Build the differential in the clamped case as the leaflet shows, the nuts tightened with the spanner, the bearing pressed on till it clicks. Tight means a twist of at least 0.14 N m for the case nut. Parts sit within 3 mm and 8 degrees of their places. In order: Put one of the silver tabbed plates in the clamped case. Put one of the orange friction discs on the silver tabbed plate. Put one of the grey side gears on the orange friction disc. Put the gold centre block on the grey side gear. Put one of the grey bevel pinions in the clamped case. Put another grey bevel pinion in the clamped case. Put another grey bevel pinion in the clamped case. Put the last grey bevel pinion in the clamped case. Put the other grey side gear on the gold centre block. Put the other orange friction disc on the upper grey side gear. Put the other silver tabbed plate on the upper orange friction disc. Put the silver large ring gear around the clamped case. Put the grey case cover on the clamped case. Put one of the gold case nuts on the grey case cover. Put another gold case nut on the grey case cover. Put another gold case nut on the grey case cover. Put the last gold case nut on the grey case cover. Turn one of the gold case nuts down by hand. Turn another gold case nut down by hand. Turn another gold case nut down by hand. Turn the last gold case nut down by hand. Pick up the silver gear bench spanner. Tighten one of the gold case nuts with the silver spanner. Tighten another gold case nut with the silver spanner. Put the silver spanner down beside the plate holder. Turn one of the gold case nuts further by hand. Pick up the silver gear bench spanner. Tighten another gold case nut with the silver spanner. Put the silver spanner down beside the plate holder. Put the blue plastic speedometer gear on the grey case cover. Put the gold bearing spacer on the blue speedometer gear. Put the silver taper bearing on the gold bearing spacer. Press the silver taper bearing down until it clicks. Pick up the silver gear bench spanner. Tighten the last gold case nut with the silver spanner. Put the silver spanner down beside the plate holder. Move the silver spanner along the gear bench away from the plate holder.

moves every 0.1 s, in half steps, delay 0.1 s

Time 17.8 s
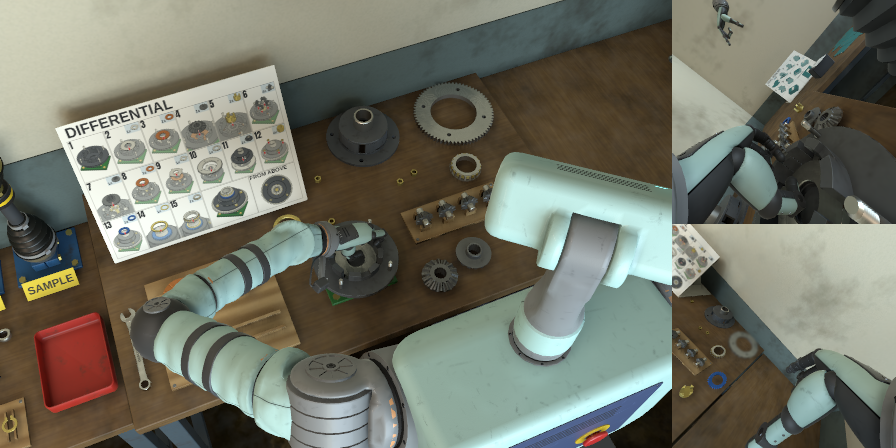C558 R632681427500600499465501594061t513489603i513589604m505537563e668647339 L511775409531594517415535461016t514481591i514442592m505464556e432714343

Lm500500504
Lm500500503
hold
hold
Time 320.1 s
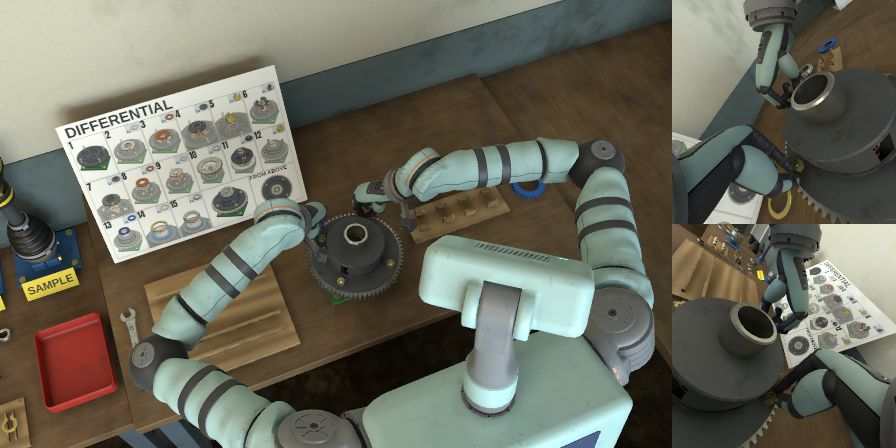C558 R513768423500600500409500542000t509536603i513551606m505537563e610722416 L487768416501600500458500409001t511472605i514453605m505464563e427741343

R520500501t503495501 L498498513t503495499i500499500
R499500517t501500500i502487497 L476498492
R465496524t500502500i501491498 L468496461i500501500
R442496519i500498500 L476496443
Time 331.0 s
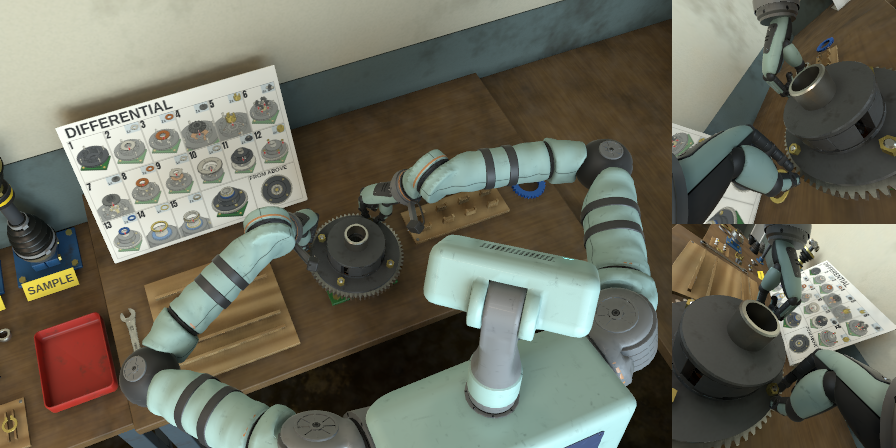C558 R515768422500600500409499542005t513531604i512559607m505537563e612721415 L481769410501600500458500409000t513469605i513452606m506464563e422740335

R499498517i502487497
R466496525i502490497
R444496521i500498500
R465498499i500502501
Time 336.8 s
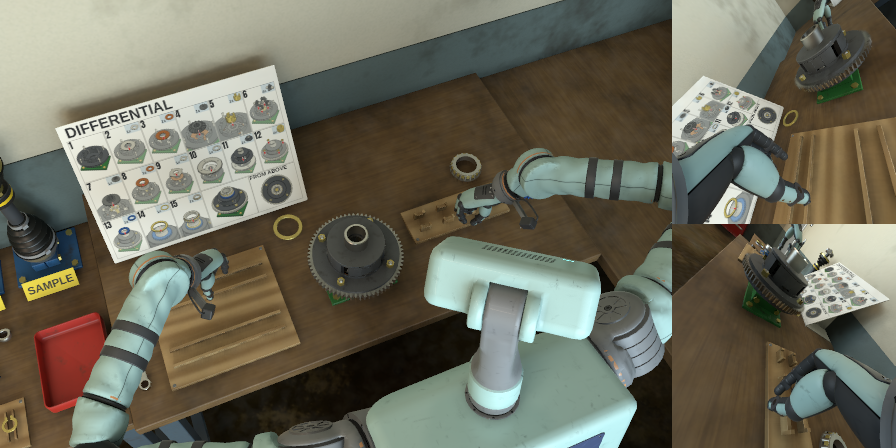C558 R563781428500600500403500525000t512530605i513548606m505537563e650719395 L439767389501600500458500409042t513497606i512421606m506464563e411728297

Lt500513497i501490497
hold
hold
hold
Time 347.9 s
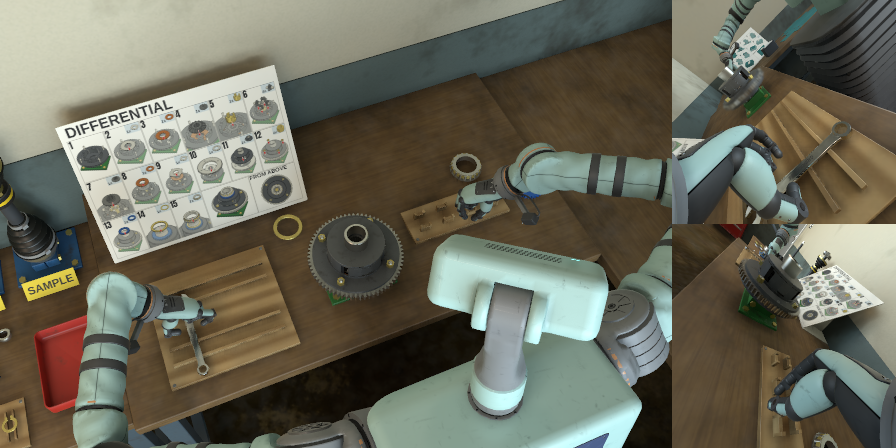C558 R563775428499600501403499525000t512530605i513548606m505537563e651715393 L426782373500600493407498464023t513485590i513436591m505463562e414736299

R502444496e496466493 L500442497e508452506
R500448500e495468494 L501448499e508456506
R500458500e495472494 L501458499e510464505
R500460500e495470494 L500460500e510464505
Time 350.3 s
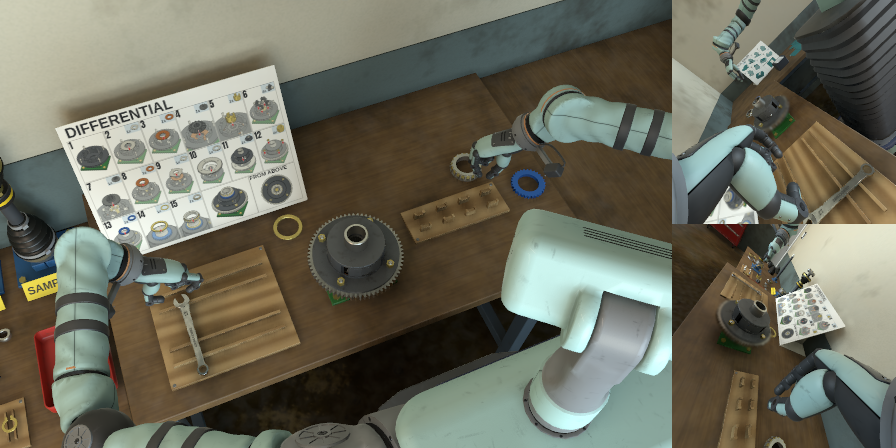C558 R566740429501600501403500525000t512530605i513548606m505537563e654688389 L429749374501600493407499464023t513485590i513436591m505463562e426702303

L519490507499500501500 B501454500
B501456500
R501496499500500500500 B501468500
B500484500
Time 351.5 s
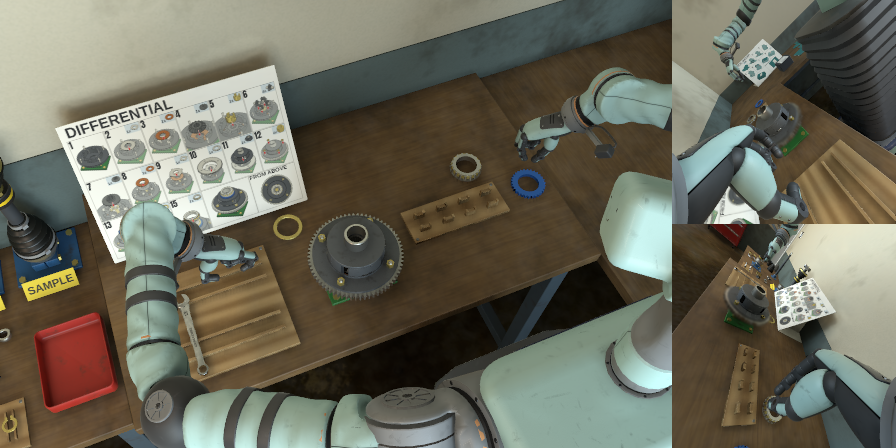C558 R586741437500600500403500525000t512530605i513548606m505537563e671688396 L449748383500600492407498464023t513485590i513436591m505463562e444702310

hold
hold
Le508518506
Le516540509
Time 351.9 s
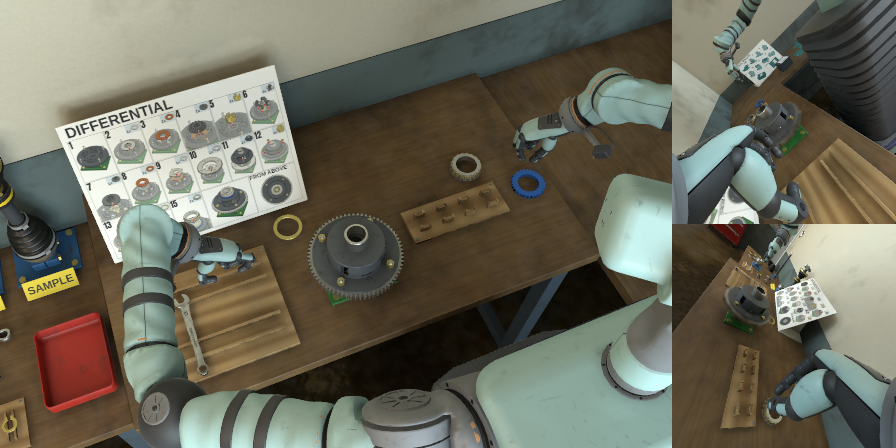C558 R585741437500600500403500525000t512530605i513548606m505537563e671688396 L448748382501600493407498464023t513485590i513436591m505463562e444703310

Le522548513
Le525550516
Le529548520
Le527540519
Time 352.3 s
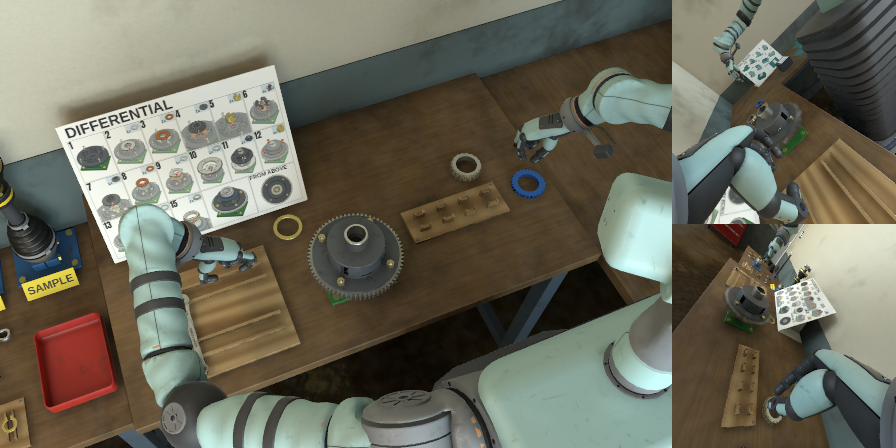C558 R585741437500600500403500525000t512530605i513548606m505537563e671688396 L448748382501600493407498464023t513485590i513436591m505463562e449714313

hold
hold
hold
hold
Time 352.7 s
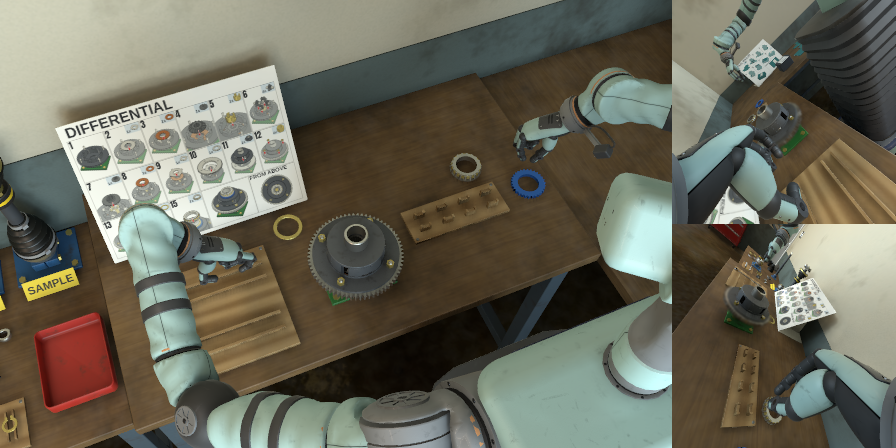C558 R585741437500600500403500525000t512530605i513548606m505537563e671688396 L448748382501600493407498464023t513485590i513436591m505463562e451716314

Lt500501503i500497505m500500504
Lt501507510i500489511m499496519
Lt501517513i502481512m498476537
Lt500522509i504480507m498456536
Li504488502m499454522
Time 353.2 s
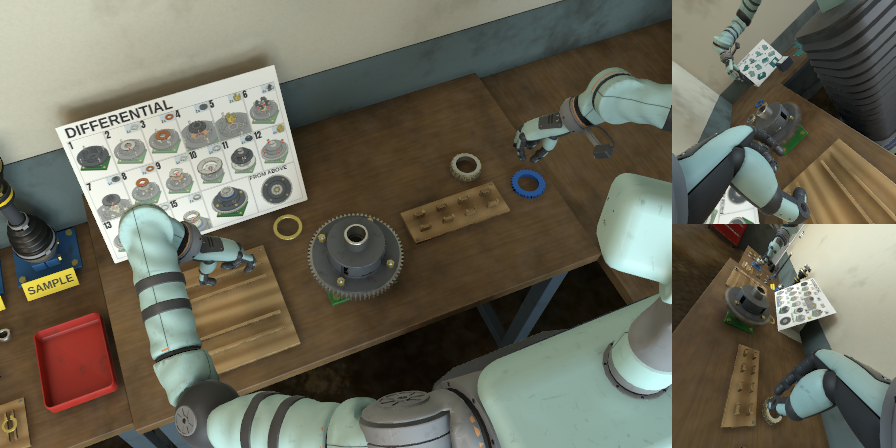C558 R585741437500600500403500525000t512530605i513548606m505537563e671688396 L448748382501600493407498464048t514497602i514420604m503452592e451716314

Lt499508500i503495500m500468506
Lt499504499
hold
hold
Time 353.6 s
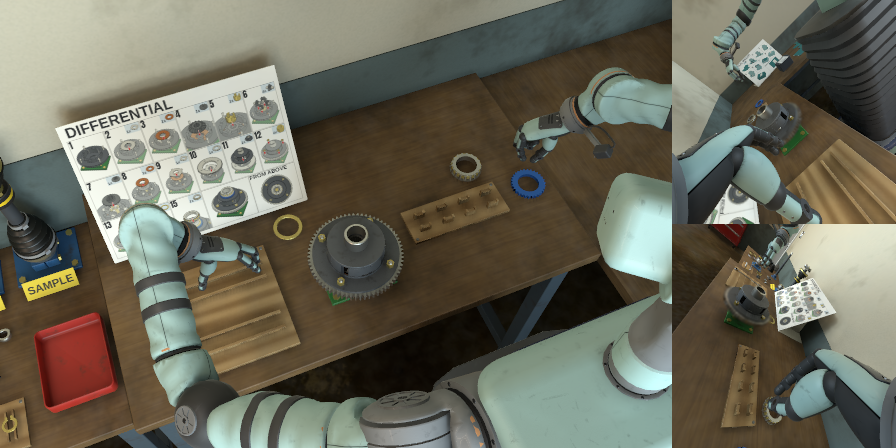C558 R585741437500600500403500525000t512530605i513548606m505537563e671688396 L448748382501600493407498464080t513509603i518411604m503412605e451716314

L499502499500490500500t500493501i500503501m500503500
L496506496500478500500t500487501i500508501m500509500
L492514494500462500500t500484501i500511501m500512500
L486520494500446500500t500487500i500512500m500512500e513534464
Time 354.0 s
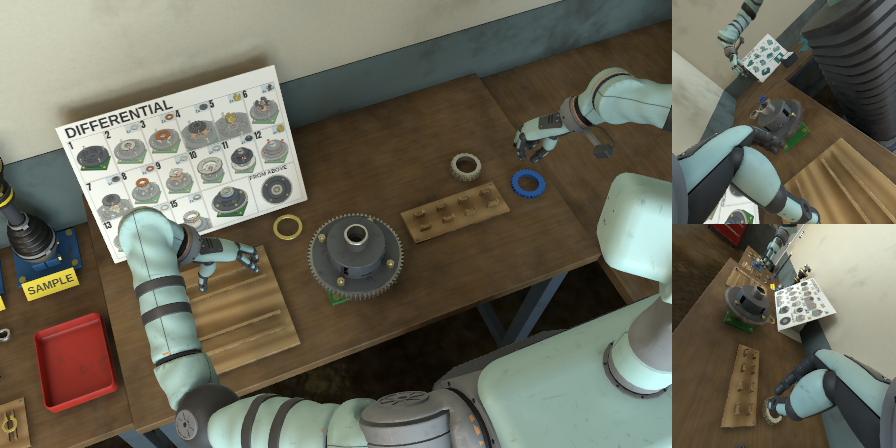C558 R585741437500600500403500525000t512530605i513548606m505537563e671688396 L447750382502600492412498453071t513501604i518417606m503417605e452719310

L485522492500438500500t500487500i500511500m500512500e518540460
L484524491501436501500t500486500i500511500m500512500
L482524492501436501500t500492500i500511500m500512500
L482524492500434500500t500495500i500511500m500511500
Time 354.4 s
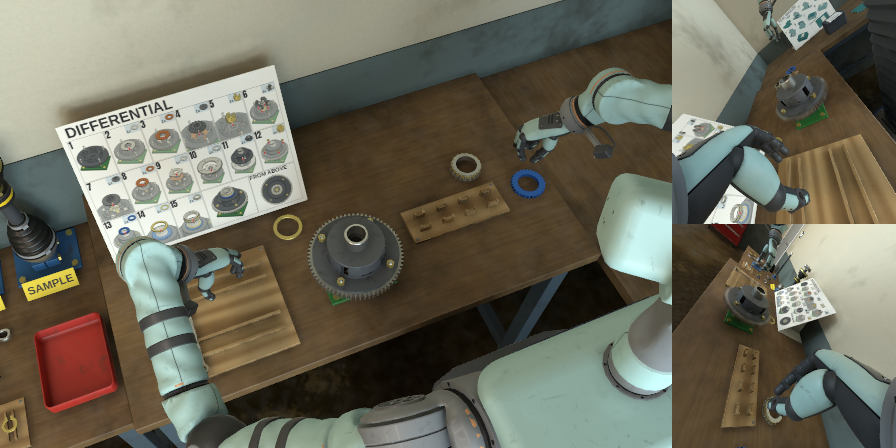C558 R585741437500600500403500525000t512530605i513548606m505537563e671688396 L444756381505600494442498418040t513485604i518431606m503432605e455727300

L485524492500434500500t500497500i500505500m500505500
L486524494500436500500i500505500m500504500e527532468
L485524492499436501500t500499500m500501500e531532475
R501498499 L485526492500436503500t500495499i500506499m500503499e531530478
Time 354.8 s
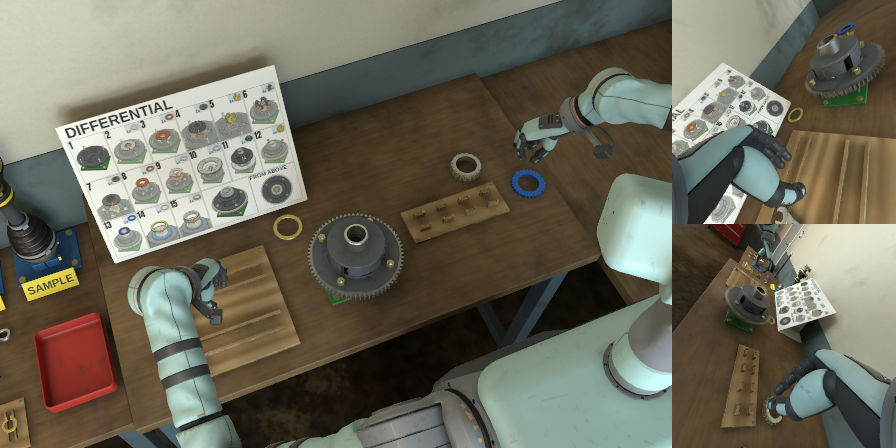C558 R585741437500600500403500525000t512530605i513548606m505537563e671688396 L440761380508600496489497401028t513481604i518440606m503440605e461733293

L485524492500436503500t500499500i500502500m500501500e531528483
L485522492500434503500i500499500e533530492
L485522492500434503500e535530501
L485520492498436504500e538530509
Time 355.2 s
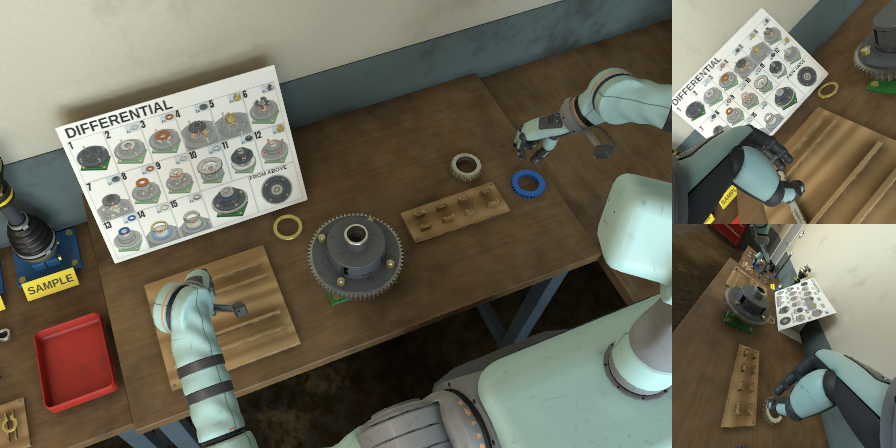C558 R585741437500600500403500525000t512530605i513548606m505537563e671688396 L436767378507600500538497407025t513480604i518442605m503442605e468740290

L485518492498436507500
L485518492498436507500
L486516494498436507500
L485516495498434507500
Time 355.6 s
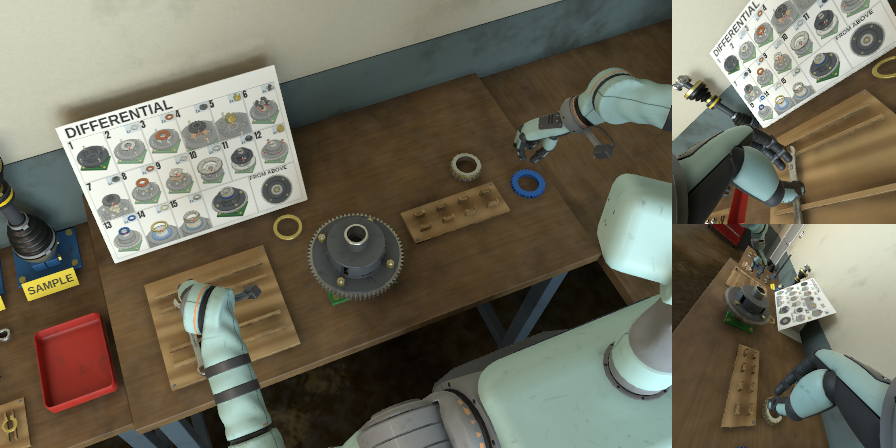C558 R585741437500600500403500525000t512530605i513548606m505537563e671688396 L432772377503600502577499436025t513480604i518441605m503442605e477746295

L486518494497434505500
L486518494497436505500
L485518495497436505500
L485518495495434507500
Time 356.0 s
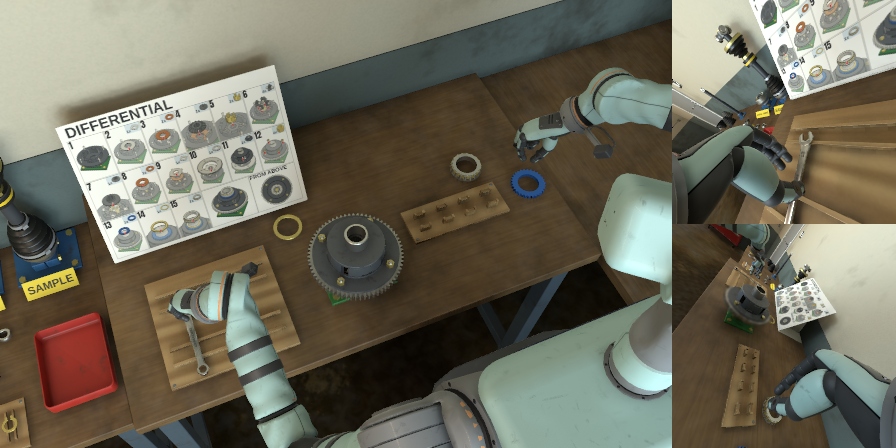C558 R585741437500600500403500525000t512530605i513548606m505537563e671688396 L429776376499600502598502481025t513480604i518441605m503442605e486749307

L486516494495436507500e521490562
L489516494497442505500e502484550
L490512495498456504500e496484538
L492506497498472504500
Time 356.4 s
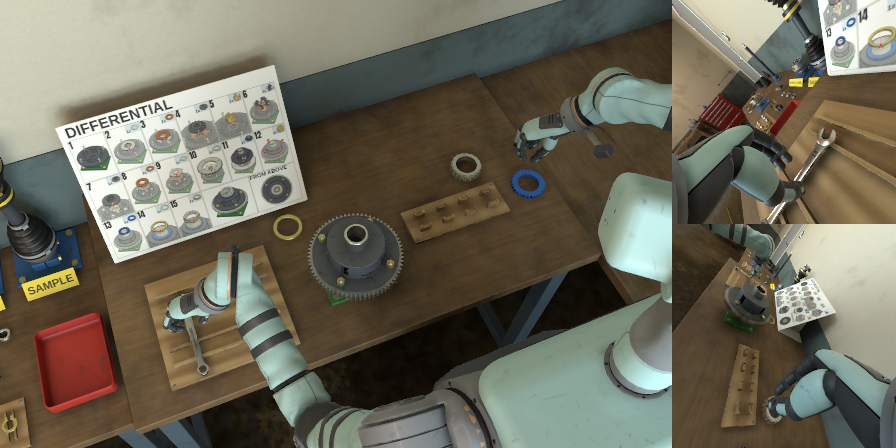C558 R585741437500600500403500525000t512530605i513548606m505537563e671688396 L426780375495600499596506526026t513480604i518441605m503442605e488746317

L497500497500486503500
L500498497500496500500
hold
hold
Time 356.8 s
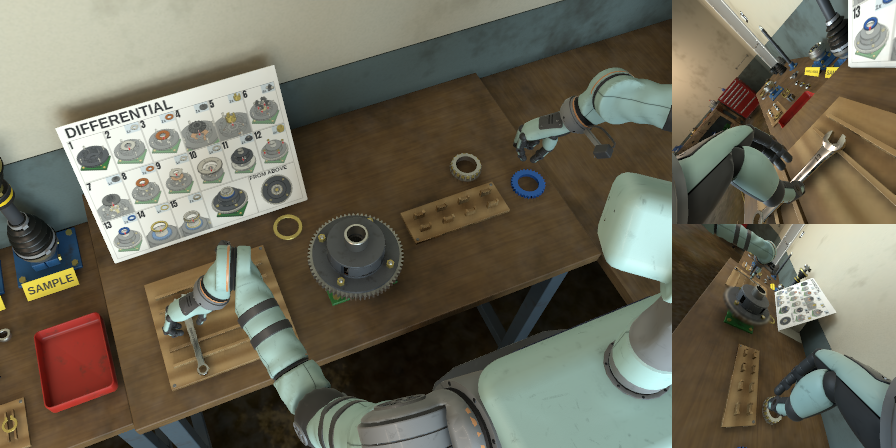C558 R585741437500600500403500525000t512530605i513548606m505537563e671688396 L425781375494600498594507535026t513480604i518441605m503442605e489746319

hold
hold
L499498499
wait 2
L499506499
L497518497
L497522497
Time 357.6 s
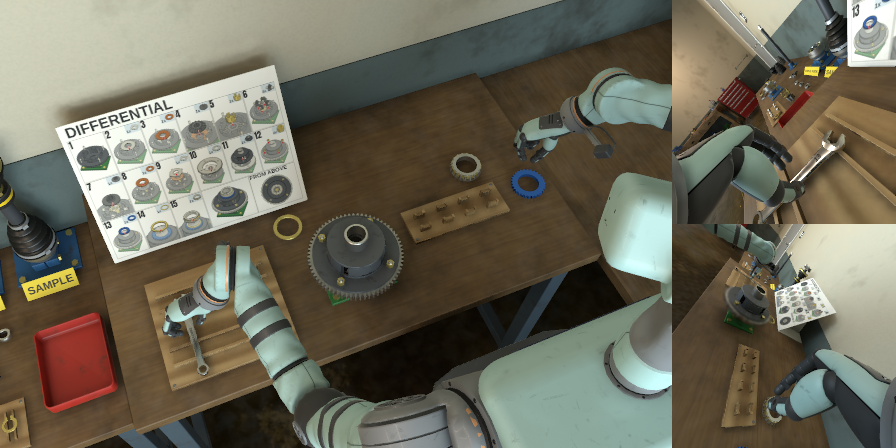C558 R585741437500600500403500525000t512530605i513548606m505537563e671688396 L425782375494600497594507535026t513480604i518441605m503442605e488746319

L497520497
L499516499
L500510500
L501504499
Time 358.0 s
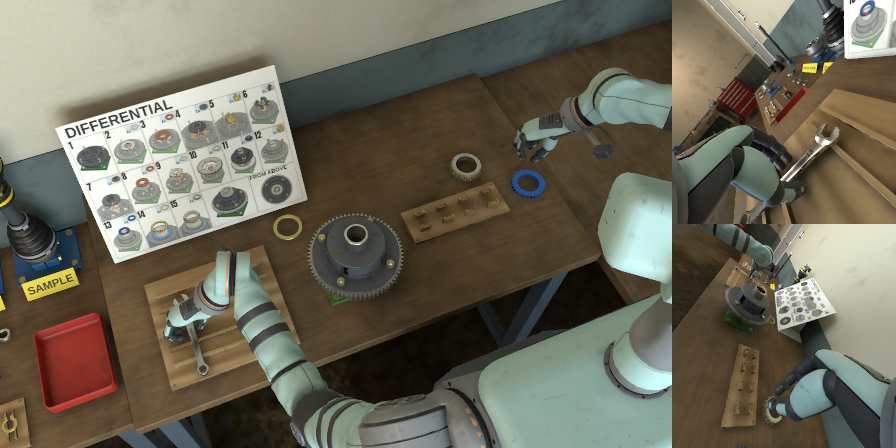C558 R585741437500600500403500525000t512530605i513548606m505537563e671688396 L424786375494600497594507535025t512480604i518441605m503442605e488745319

hold
hold
L499502499
L499498499
L500496497500498500500t501502501
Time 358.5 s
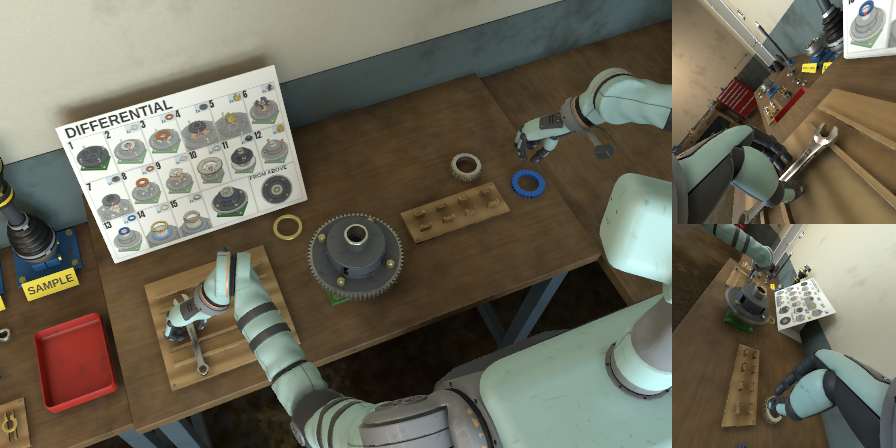C558 R585741437500600500403500525000t512530605i513548606m505537563e670688396 L424786375494600498594507535025t512479604i518441605m503442605e488745319

L501494499
hold
hold
Lt500499500
hold
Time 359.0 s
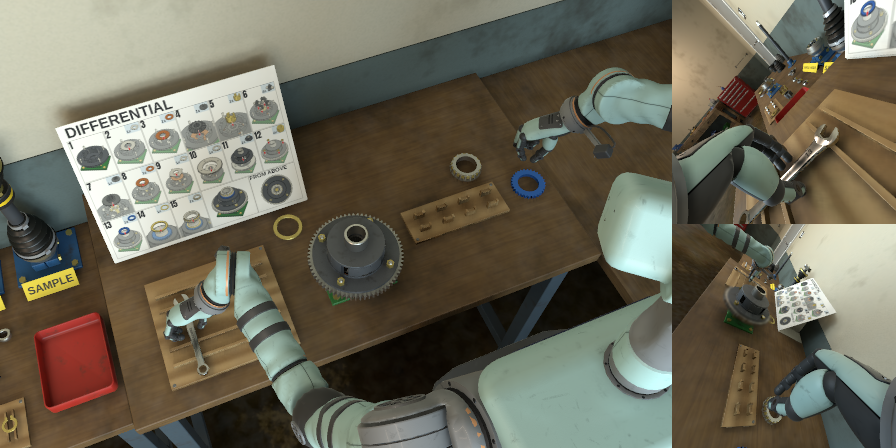C558 R585741437500600500403500525000t512530605i513548606m505537563e671688396 L424786375494600498593507535026t513481605i518441605m503442605e488745319

Lt500495499i500503500m500503500
Lt500493499i500509500m500505500
Li500505500m500505500
Li500506500m500505500
Lt500497500i500504500m500505500
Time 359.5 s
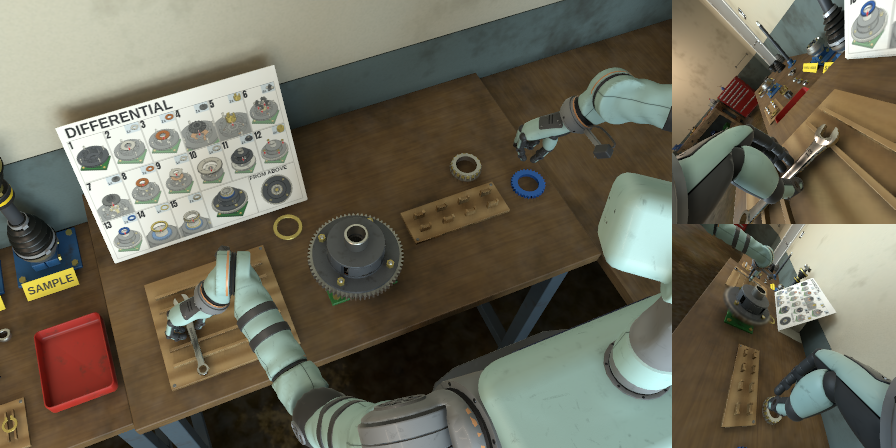C558 R585741437500600500403500525000t512530605i513548606m505537563e671688396 L424786375494600498593507535015t513475604i518447605m503446605e488745319

Lt500497500i500504500m500504500
Lt499500500i500502499m500501499
Lt500497499i500504499m500501499
Lt500492498i500506498m500502499
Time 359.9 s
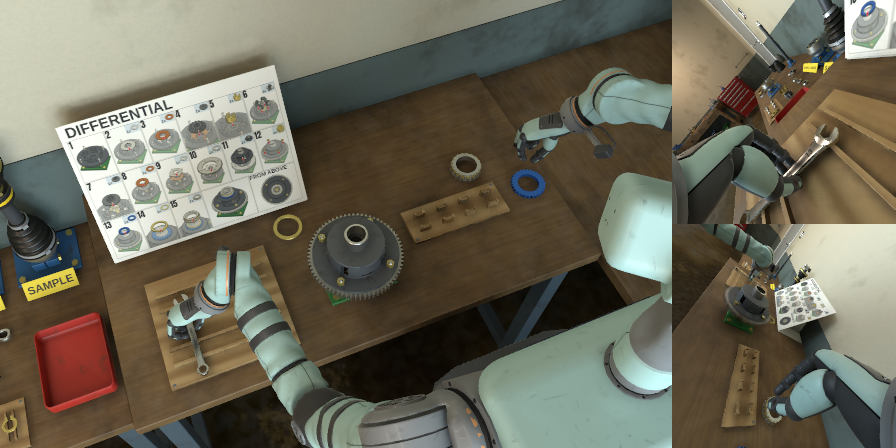C558 R585741437500600500403500525000t512530605i513548606m505537563e671688396 L424786375494600498593507535011t513474605i518450605m503450605e488745319

Li500505498
Lt501492498i500506498m501503499
hold
hold
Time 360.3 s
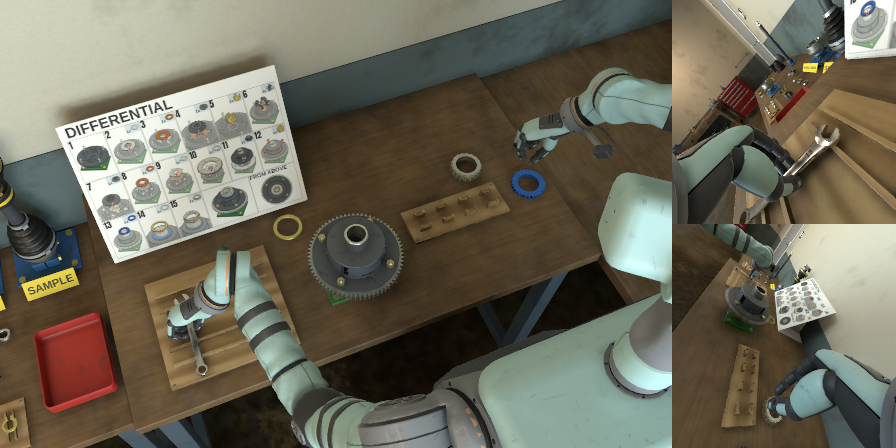C558 R585741437500600500403500525000t512530605i513548606m505537563e671688396 L424786375494600498593507535010t513473604i518451605m503450605e488745319

L500488497m500503499
L500478497
L500474497
L499476499
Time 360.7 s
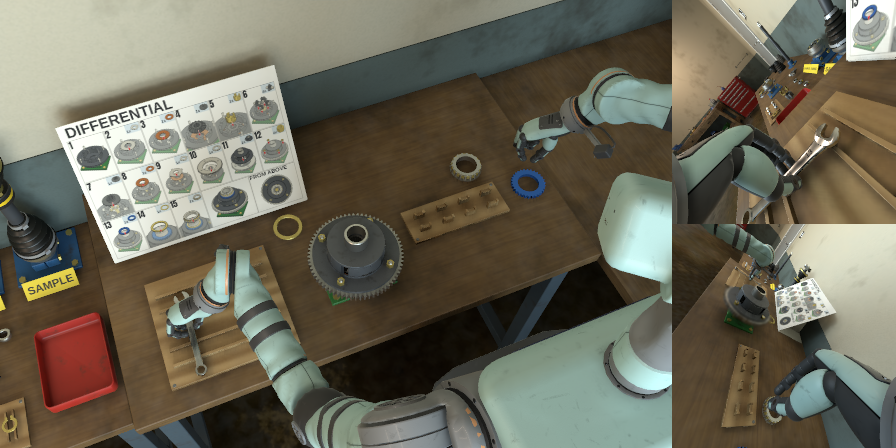C558 R585741437500600500403500525000t512530605i513548606m505537563e671688396 L424783375494600498593507535010t513473604i518451605m504450605e488746320

L499482499
hold
L501496499
hold
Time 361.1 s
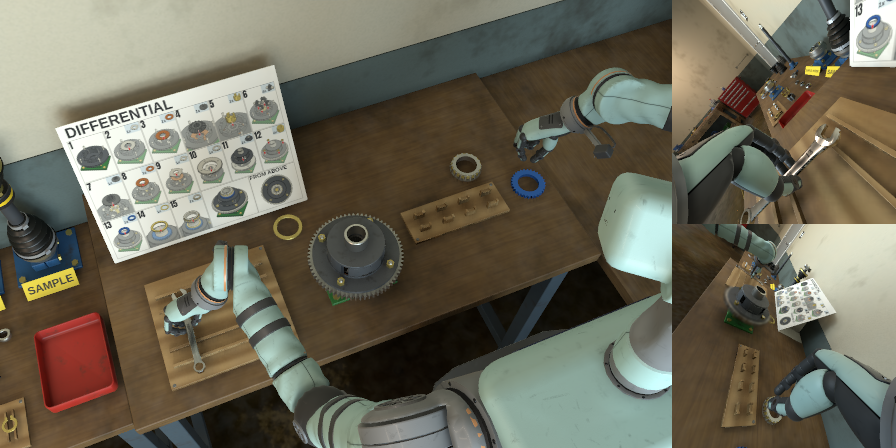C558 R585741437500600500403500525000t512530605i513548606m505537563e671688396 L424781375494600498593507535010t513473604i518451605m504450605e489745320

hold
L513490496500508500500
L529480496500516500500
L550468493500528500500e511520458
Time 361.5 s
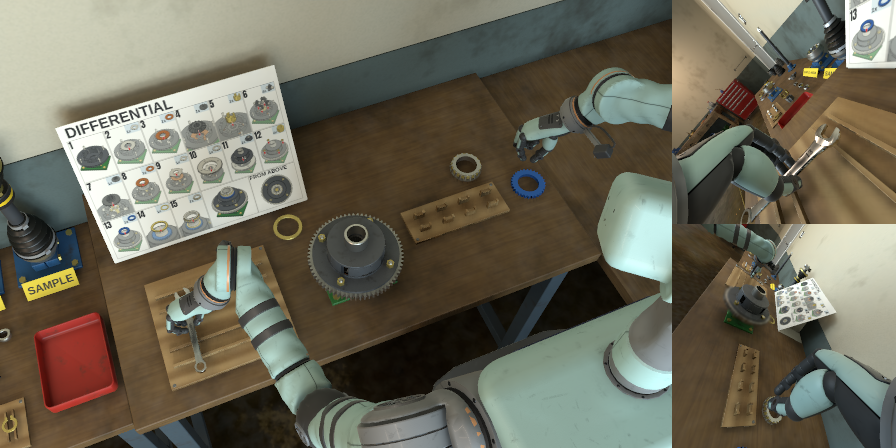C558 R585741437500600500403500525000t512530605i513548606m505537563e671688396 L427779375494600498595507530010t513473604i518451605m504450605e491747318

L570456491500538500500e506522441
L583450490500546500500e502518436
L588450491499550499500t502492498e505514442
L593460490499554499500
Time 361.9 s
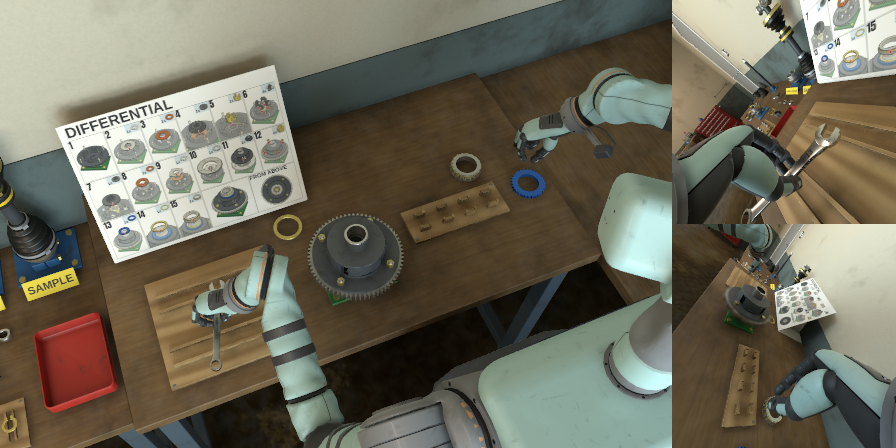C558 R585741437500600500403500525000t512530605i513548606m505537563e671688396 L444769373493600500600507497010t513473604i518451605m504451605e492751304

L595474490500558497500
L598484490500562497500
L600494489499566499500
L595502493499566499500
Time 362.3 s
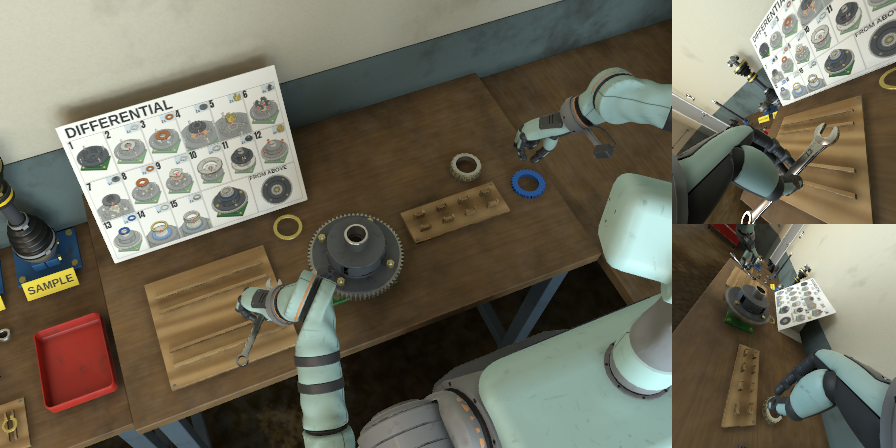C558 R585741437500600500403500525000t512530605i513548606m505537563e671688396 L466766371493600503588507453010t514474605i518451605m504451605e494753290

L587506498500562497500
L562512503500548497500
L536514508499530499500e470488487
L517508507499514499500e480492496
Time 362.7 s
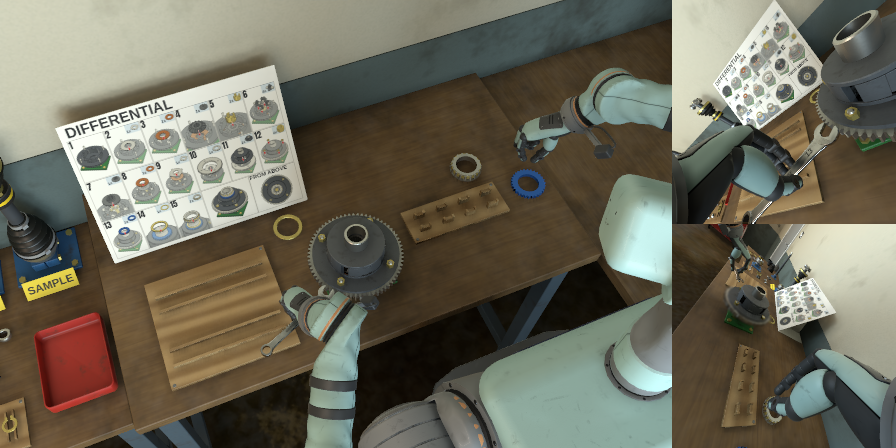C558 R585741437500600500403500525000t512530605i513548606m505537563e670688396 L480768372495600504566507425010t514474605i518451605m504451605e488751283

Le493496498
L499498499501502499500
hold
hold
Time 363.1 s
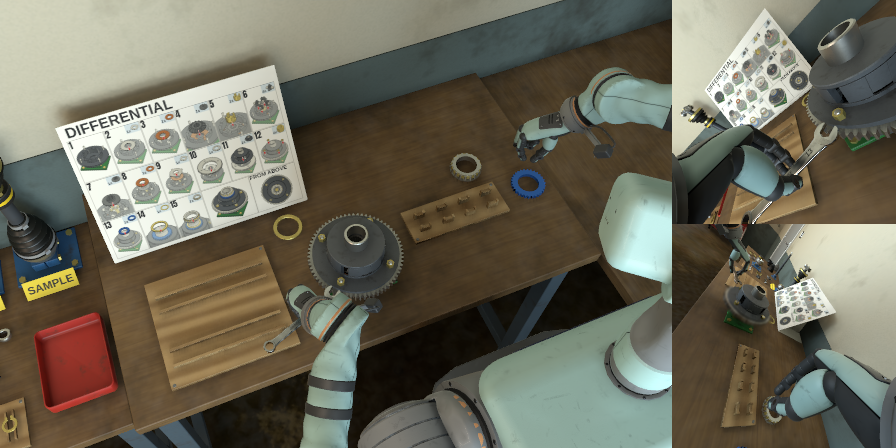C558 R585741437500600500403500525000t512530605i513548606m505537563e670688396 L480769373496600505564506424010t514474605i518451605m504451605e487750282

hold
hold
L506496495497490500500
L515496489496476501500
L528496486496460501500
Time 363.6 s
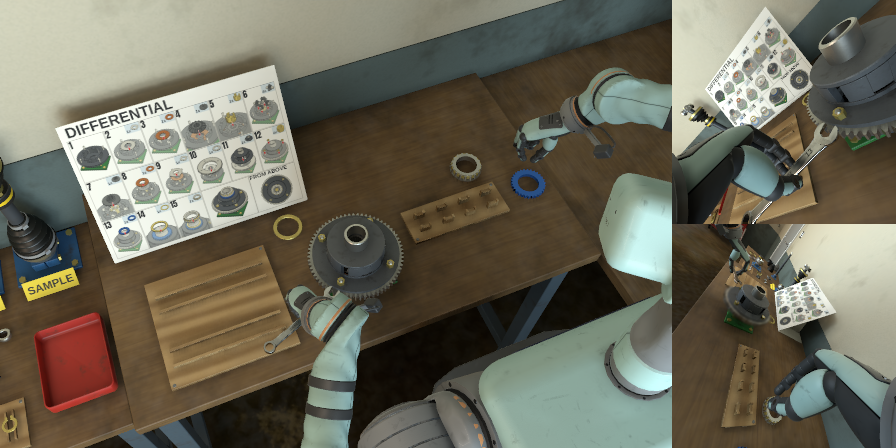C558 R585741437500600500403500525000t512530605i513548606m505537563e670688396 L481769372496600503568505427010t514474605i518451605m504451605e492752284

L536496484496450501500e582524537
L533496486496456501500t501491497i499504499e553514533
L522498491499470501500e530506524
L510498496500484500500e515502514
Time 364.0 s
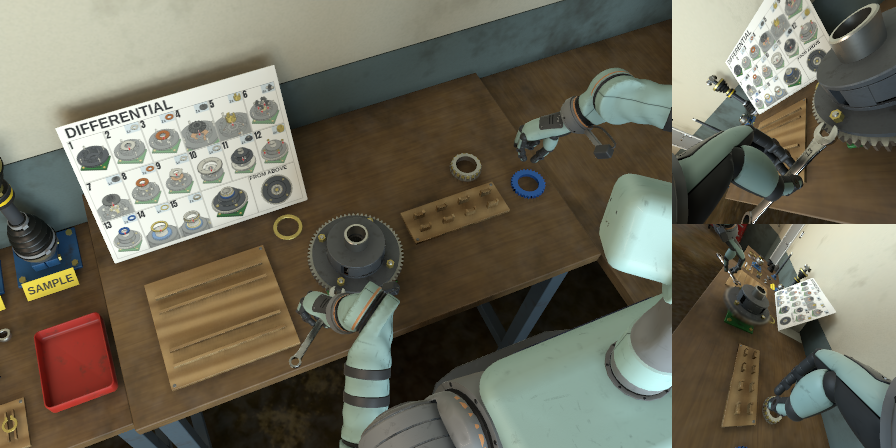C558 R586741437500600500403500525000t512530605i513548606m505537563e670688396 L488769369495600499588504452009t514473604i518451606m504451605e504755290

Lt500492498i499506498
hold
hold
hold
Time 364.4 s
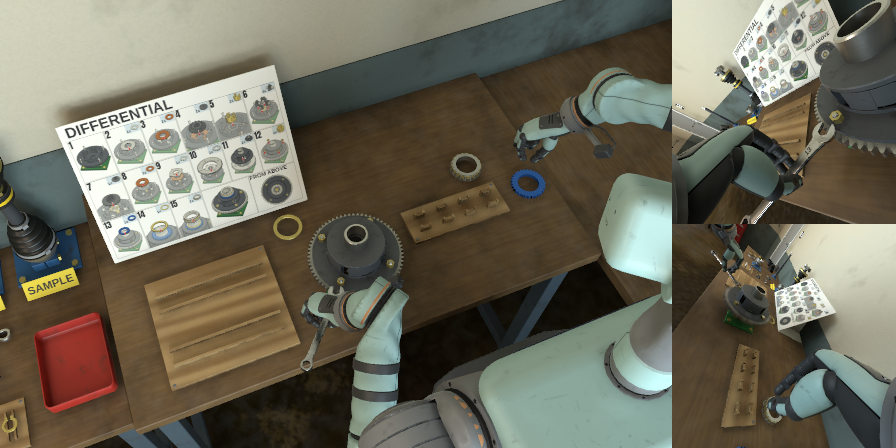C558 R585741437500600500403500525000t512530605i513548606m505537563e670688396 L488769369495600499590504456009t514473604i517450606m504451605e505755291

hold
L499498499501502501500
hold
L499498499501504501500
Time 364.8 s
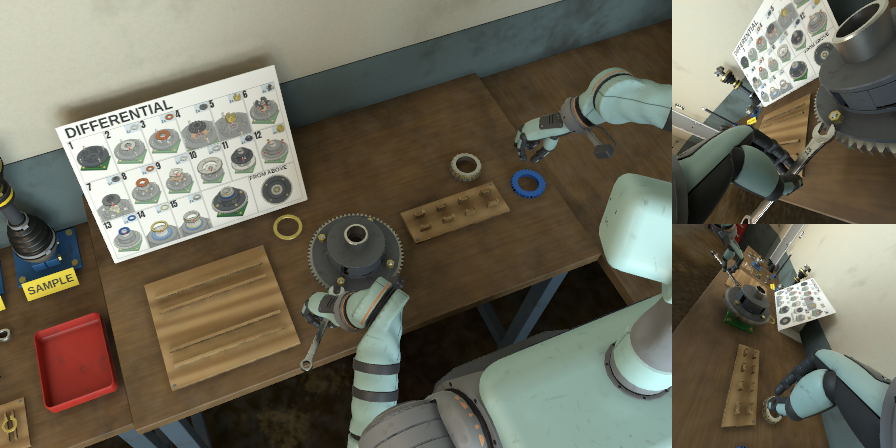C558 R585741437500600500403500525000t512530605i513548606m505537563e670688396 L488769369494600499589505455009t514473604i517450606m504451605e504755290

L499498499501504501500
L499498499501502501500
L500496497501502501500
L500496497503504503500
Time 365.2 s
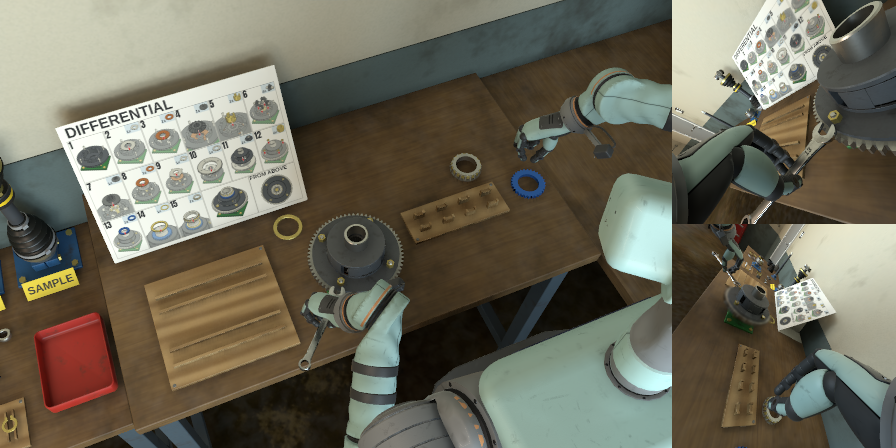C558 R585741437500600500403500525000t512530605i513548606m505537563e670688396 L488769370493600500588506453009t514473604i517450606m504451605e503755289

L499498499
L499498499503504500500
L500498500503504500500
L500498500501502501500t499492498i500506498
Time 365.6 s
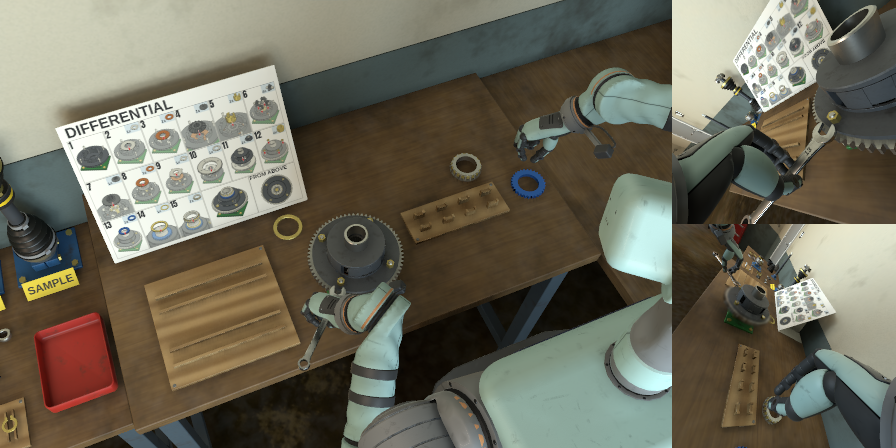C558 R585741437500600500403500525000t512530605i513548606m505537563e670688396 L488769370492600502587508451009t514473604i517450606m504451605e501754288

L499498499501502501500
hold
L500496497501502501500
hold
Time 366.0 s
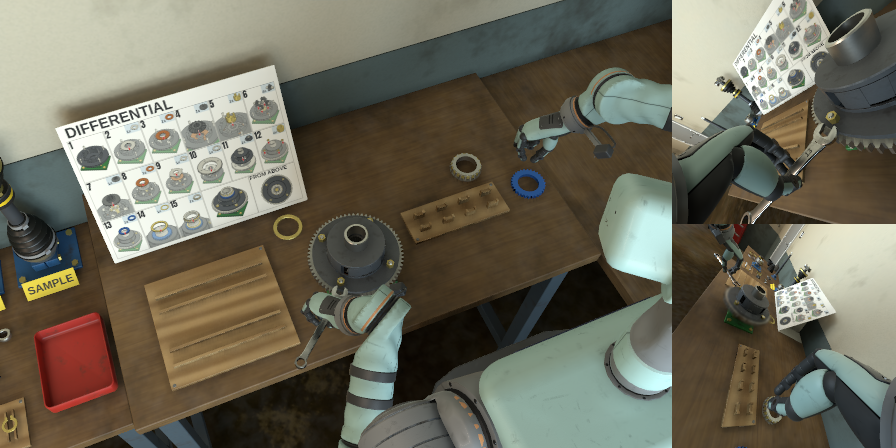C558 R585741437500600500403500525000t512530605i513548606m505537563e670688396 L488769370491600503586509450009t513473604i518451606m504451605e500754288

hold
hold
hold
hold
L500498500499498499500
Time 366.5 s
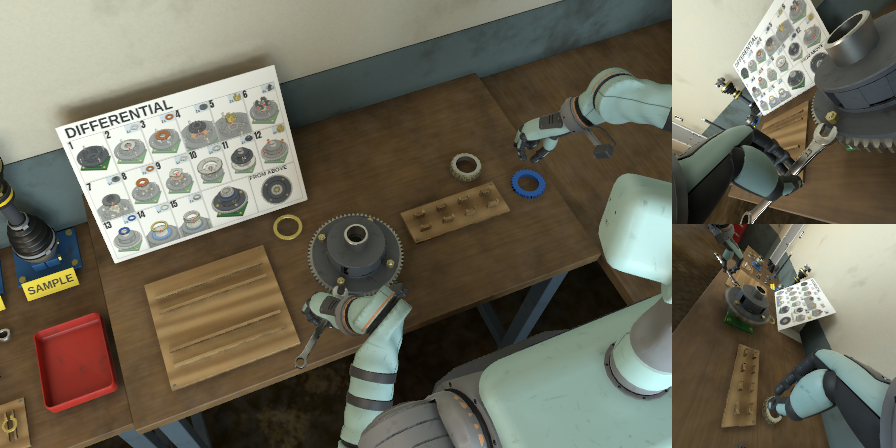C558 R585741437500600500403500525000t512530605i513548606m505537563e670688396 L488769370490599503586510449009t513473604i518451606m504451605e499754287

L500498500499496499500
L500498500499496499500
hold
L500496500501496499500
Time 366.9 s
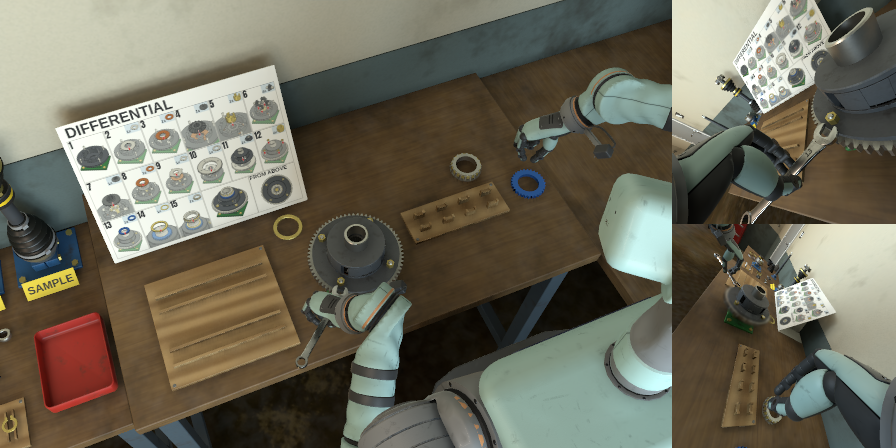C558 R585741437500600500403500525000t512530605i513548606m505537563e670688396 L489769370491600502587508451009t513473604i518451606m504451605e501755289

L500496500500496497500
L499498499499496499500
L501498499
L501498499500498500500
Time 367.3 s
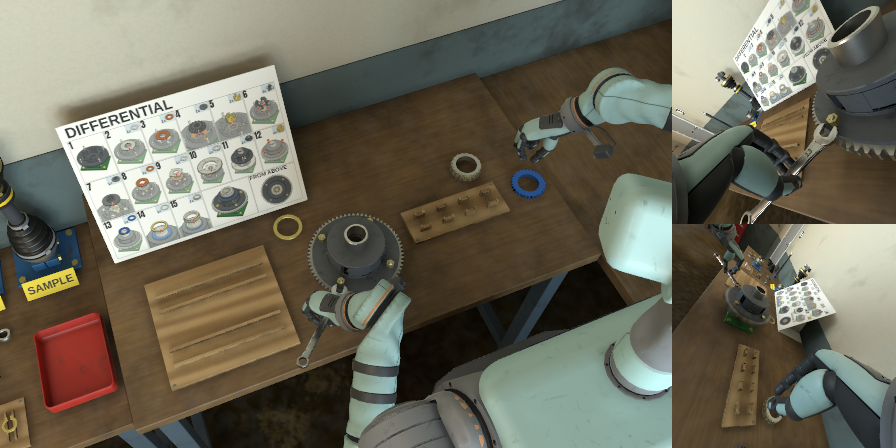C558 R585741437500600500403500525000t512530605i513548606m505537563e670688396 L489769371492600501588507454009t513473604i518451606m504451605e503755290

L500498500499496499500
hold
hold
hold
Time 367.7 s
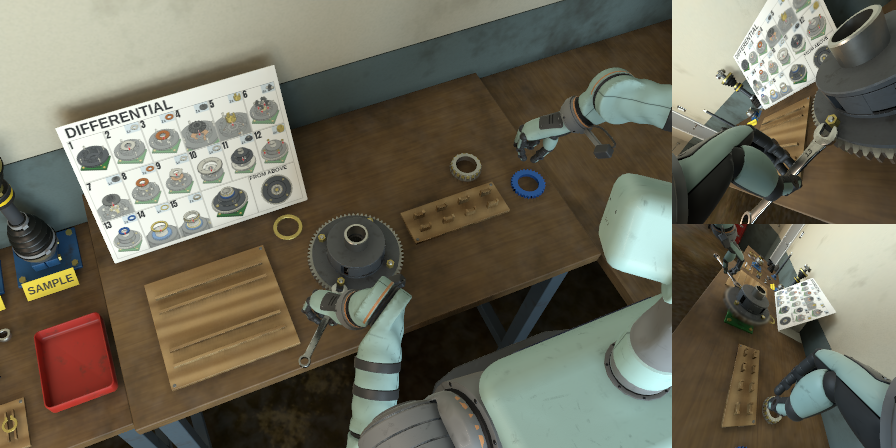C558 R585741437500600500403500525000t512530605i513548606m505537563e670688396 L489769371493600501589507455009t513473604i518451606m504451605e504755291

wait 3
L499496499
L499496501
L500496503499500501500
L500496506
L500496506t501492498i500505499
